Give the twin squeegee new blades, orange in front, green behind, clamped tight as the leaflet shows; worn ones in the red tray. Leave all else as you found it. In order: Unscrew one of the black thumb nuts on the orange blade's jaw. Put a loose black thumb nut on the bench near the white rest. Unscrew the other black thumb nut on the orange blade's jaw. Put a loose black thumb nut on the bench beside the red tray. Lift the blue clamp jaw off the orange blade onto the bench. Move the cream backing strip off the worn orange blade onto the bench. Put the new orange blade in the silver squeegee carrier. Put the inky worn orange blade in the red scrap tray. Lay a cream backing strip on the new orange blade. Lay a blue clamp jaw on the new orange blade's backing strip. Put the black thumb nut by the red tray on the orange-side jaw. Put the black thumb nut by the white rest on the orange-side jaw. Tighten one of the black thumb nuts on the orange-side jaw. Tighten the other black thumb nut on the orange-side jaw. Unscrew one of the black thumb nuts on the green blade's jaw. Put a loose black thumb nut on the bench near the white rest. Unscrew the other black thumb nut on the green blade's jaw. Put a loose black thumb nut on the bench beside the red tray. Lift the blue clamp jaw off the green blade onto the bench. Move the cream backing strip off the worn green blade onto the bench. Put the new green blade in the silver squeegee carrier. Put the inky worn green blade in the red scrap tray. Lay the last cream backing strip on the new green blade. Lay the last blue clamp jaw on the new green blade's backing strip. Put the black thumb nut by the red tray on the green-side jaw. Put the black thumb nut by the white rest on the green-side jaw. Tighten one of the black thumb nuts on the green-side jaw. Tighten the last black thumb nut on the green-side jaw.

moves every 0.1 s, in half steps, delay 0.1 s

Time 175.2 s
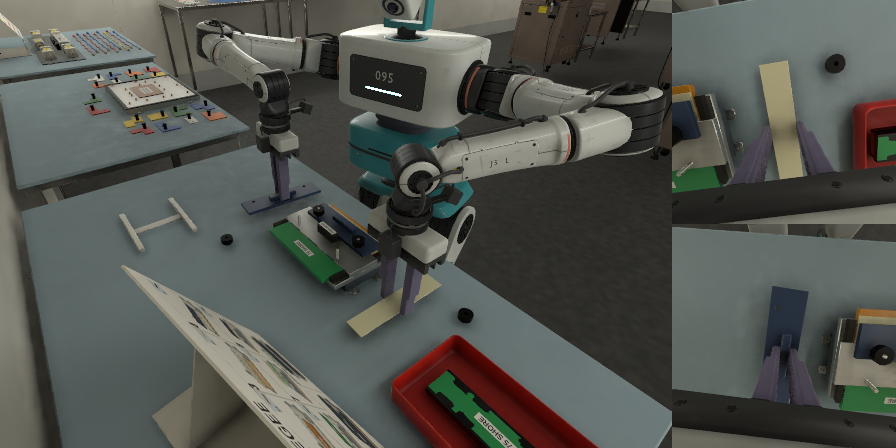C536 R469627459500600500546500411014e425550518 L528631372499600500560501420039e602550382

R541468545502598500500e505466513
R547468526502604500500e511464491
R551468508500604498500e519460476
R553468490500600498500e527456459
R553468474500592500500e532456447
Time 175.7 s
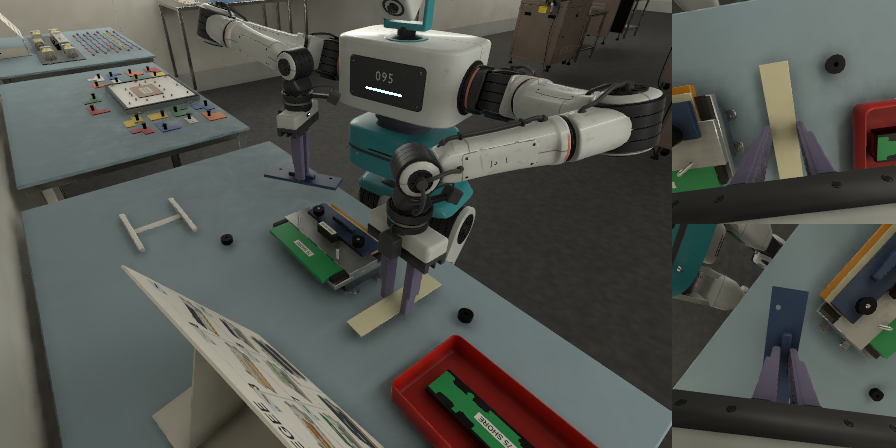C536 R481618467500600500456500410014e427541520 L528631372499600500560501420039e602550382

R548474469500570500500e532464449
R535482472500546500500e524476463
R518490484500522500500e512488481
Re502496496
hold
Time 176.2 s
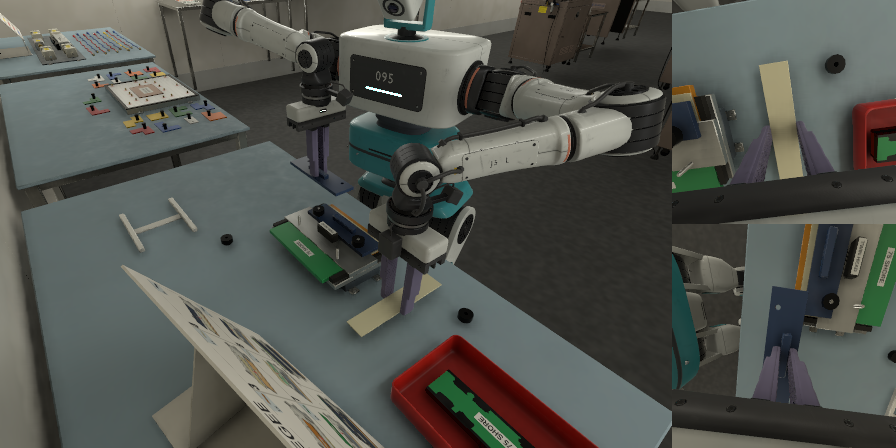C536 R490613461500600501420500440014e434532508 L528631372499600500560501420039e602550382

hold
R500500500500500500500 L486472500500518498500
L463444504500540498500
R500498500 L428438514500562500500e431468502
L401448523500580500500
